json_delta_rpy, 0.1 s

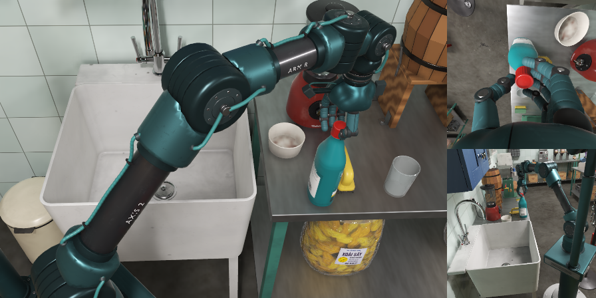R 652 -171 1064, 1 0 -100, 66 76 1, 25, tips 0 -19 143, 35 9 143, 12 24 146, -12 25 146, -35 9 143. Camera -63 -440 1754, 51 45 -73, 67 -74 2

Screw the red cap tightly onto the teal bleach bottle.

{"arm": {"position": {"x": -0.6, "y": 0.9, "z": -0.9}, "rotation": {"roll": 0.1, "pitch": 0.0, "yaw": -10.0}, "grip": 0.09}}
